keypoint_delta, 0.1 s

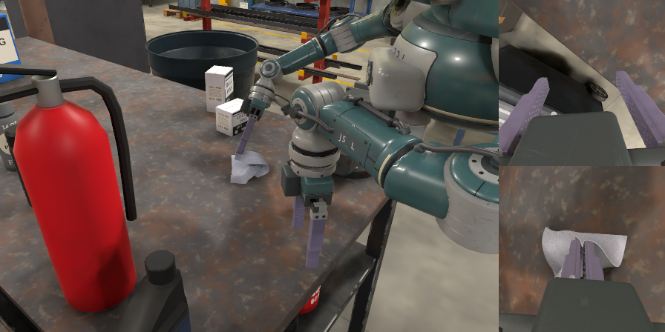R -21 519 923, -36 75 -55, -8 57 82, 3. L 91 429 471, 0 100 0, -13 0 99, 80. Camera 1440, 0 53 85, 100 -1 0

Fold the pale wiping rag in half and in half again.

R502461475493513520491512531
